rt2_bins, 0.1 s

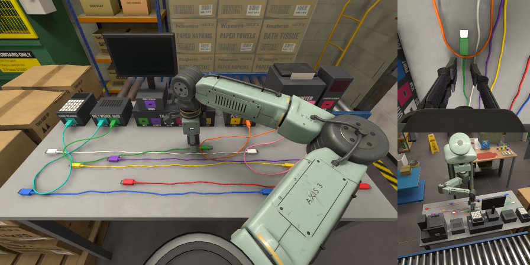R 644 19 27, 1 -4 -100, -100 -3 -1, 27. Base. Head 0 45. Camera 237 0 495, 71 0 -71, 0 -100 0

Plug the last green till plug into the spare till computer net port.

0 128 122 128 128 128 128 197 128 128 128 128 128
